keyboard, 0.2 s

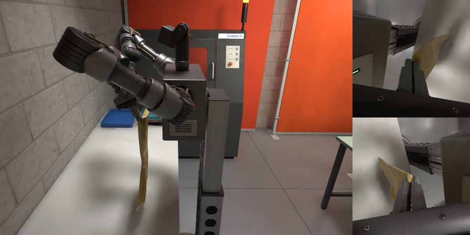R -157 434 1199, 42 91 0, 91 -42 -1, 4. L -159 402 947, 42 91 0, -91 42 0, 1. Base. Camera 934, 0 39 92, 100 -1 0

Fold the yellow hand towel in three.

R> x3 L> a1 x1
